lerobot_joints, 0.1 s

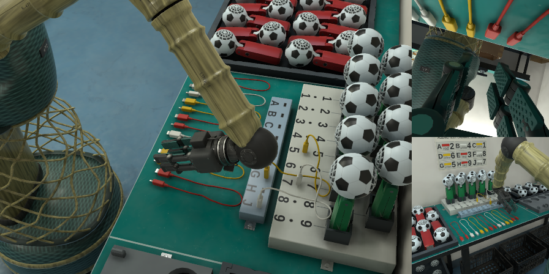R joints 124 -4 -28 88 13 -107 -18, 614 -370 77, -87 25 -43, -27 -96 0, 32. Torso joints 517. Camera 798 -1071 889, -9 68 -73, 100 8 -5
{"j1.pos": 123.9, "j2.pos": -3.7, "j3.pos": -28.2, "j4.pos": 87.7, "j5.pos": 13.0, "j6.pos": -107.3, "j7.pos": -18.4, "grip.pos": 29, "t1.pos": 517.4}

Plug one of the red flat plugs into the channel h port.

{"j1.pos": 122.6, "j2.pos": -3.4, "j3.pos": -27.8, "j4.pos": 87.6, "j5.pos": 12.8, "j6.pos": -107.4, "j7.pos": -18.2, "grip.pos": 29, "t1.pos": 517.6}
